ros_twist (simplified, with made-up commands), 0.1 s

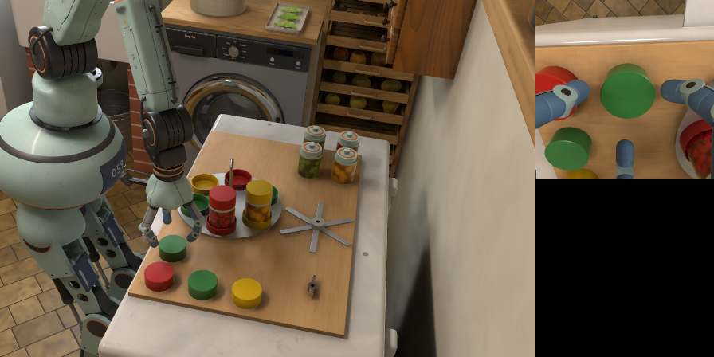R 327 -267 74, 0 0 -100, 53 85 0, 69, tips 0 -42 146, 37 22 147, -37 22 147. Base. Camera 632 -1138 885, -11 80 -59, 98 18 8

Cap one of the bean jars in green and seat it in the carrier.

twist: {linear: {x: 0.000, y: 0.001, z: -0.089}, angular: {x: 0.00, y: 0.00, z: 0.00}}
gripper: {position: 0.069}
thumb: {thumb_x: 0.000, thumb_y: 0.000, thumb_z: 0.000}
index: {index_x: 0.000, index_y: 0.000, index_z: 0.000}
middle: {middle_x: 0.000, middle_y: 0.000, middle_z: 0.000}
cmd_vel: {linear: {x: 0.000, y: 0.000}, angular: {z: 0.00}}
